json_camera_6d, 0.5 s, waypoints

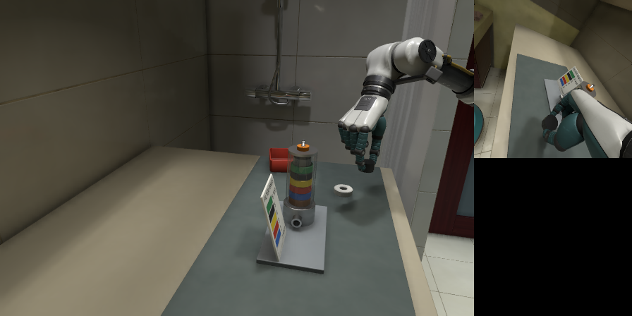R 272 9 727, 9 96 28, -76 24 -60, 15, tips 15 26 124, 15 66 126, 6 45 63, -10 43 56, -22 42 50. Base. Camera 410, -1 -93 -37
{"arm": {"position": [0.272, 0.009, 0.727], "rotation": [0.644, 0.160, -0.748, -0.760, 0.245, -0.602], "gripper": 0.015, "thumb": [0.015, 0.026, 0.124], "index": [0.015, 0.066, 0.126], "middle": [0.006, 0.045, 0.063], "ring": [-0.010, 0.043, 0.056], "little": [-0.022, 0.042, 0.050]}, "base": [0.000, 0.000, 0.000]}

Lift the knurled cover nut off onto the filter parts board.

{"arm": {"position": [0.295, 0.099, 0.767], "rotation": [0.506, 0.192, -0.841, -0.860, 0.194, -0.473], "gripper": 0.000, "thumb": [0.014, 0.037, 0.121], "index": [0.016, 0.054, 0.122], "middle": [0.006, 0.045, 0.063], "ring": [-0.011, 0.043, 0.055], "little": [-0.021, 0.041, 0.051]}, "base": [0.000, 0.000, 0.000]}
